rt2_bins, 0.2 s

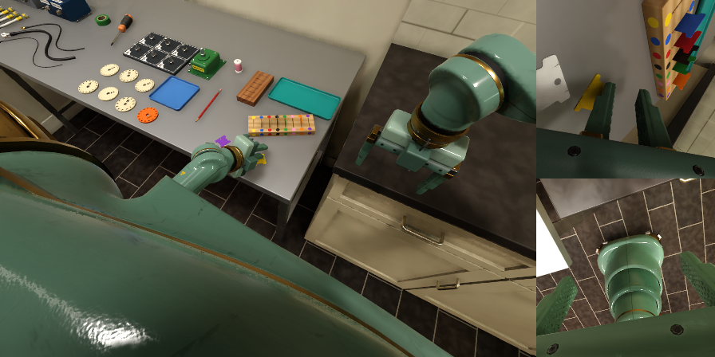R 405 -47 219, 0 0 -100, 0 -100 0, 110. L 423 269 26, 79 -16 -59, 58 -11 80, 23. Camera 91 35 606, 40 25 -88, 53 -85 0

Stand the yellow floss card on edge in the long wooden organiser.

0 128 128 128 128 128 128 0 107 114 129 128 128 128 199
